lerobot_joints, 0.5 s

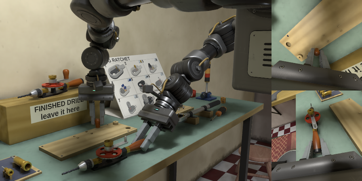R joints 77 14 -116 100 -13 -7 -107, 444 104 725, -2 76 -65, 100 2 -1, 24. L joints 91 -2 -121 49 -66 20 101, 656 99 743, 0 0 -100, 70 72 0, 18. Torso joints 632. Camera -98 621 1033, 72 -66 -20, -68 -74 0
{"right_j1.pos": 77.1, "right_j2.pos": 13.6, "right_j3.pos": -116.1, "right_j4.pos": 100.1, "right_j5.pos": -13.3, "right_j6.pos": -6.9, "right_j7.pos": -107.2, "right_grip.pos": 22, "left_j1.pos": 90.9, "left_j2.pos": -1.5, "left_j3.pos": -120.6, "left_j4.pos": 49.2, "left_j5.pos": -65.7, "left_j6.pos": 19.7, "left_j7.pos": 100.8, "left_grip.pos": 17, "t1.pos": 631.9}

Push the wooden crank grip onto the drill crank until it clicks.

{"right_j1.pos": 77.1, "right_j2.pos": 13.6, "right_j3.pos": -116.1, "right_j4.pos": 100.3, "right_j5.pos": -13.3, "right_j6.pos": -7.1, "right_j7.pos": -107.2, "right_grip.pos": 14, "left_j1.pos": 97.1, "left_j2.pos": 1.7, "left_j3.pos": -116.6, "left_j4.pos": 58.0, "left_j5.pos": -70.6, "left_j6.pos": 19.3, "left_j7.pos": 101.7, "left_grip.pos": 9, "t1.pos": 631.9}
